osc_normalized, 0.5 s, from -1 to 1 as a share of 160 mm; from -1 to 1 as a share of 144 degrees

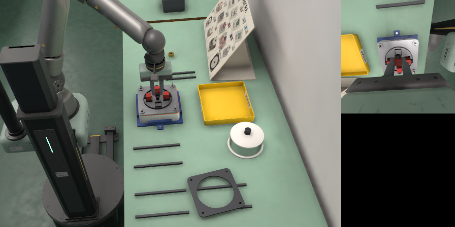R -62 -405 928, 0 0 -100, -2 100 0, 19. Base. Camera -1079 -398 1912, 67 -3 -74, -8 -100 -3

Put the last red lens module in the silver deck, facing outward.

[-0.019, 0.005, -0.175, 0.000, -0.002, -0.002, 1.00, 0.000, 0.000, 0.000]
